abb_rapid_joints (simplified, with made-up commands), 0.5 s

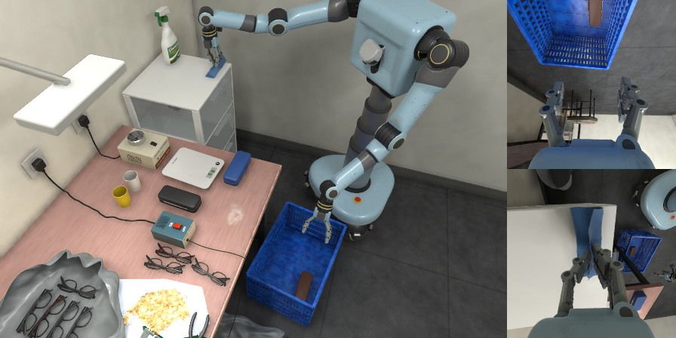R joints 69 29 33 14 -107 -67, 588 -531 914, -7 7 -99, -68 73 10, 2. L joints 22 0 41 -26 -40 56, 520 312 503, 37 29 -88, -62 78 -1, 88. Torso joints 403. Camera 1113 885 1840, -30 -59 -75, -89 46 -1
T_ROB_R: MoveAbsJ [69.0,29.4,33.1,14.0,-107.0,-67.1], v10, fine, tool0;
T_ROB_R: g_MoveTo 2.1;
T_ROB_L: MoveAbsJ [22.3,0.4,40.7,-26.2,-39.8,55.8], v10, fine, tool0;
T_ROB_L: g_MoveTo 87.7;
Set_torso [402.7];

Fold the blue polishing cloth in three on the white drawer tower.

T_ROB_R: MoveAbsJ [70.1,29.0,30.2,12.6,-105.2,-73.4], v30, fine, tool0;
T_ROB_R: g_MoveTo 0.0;
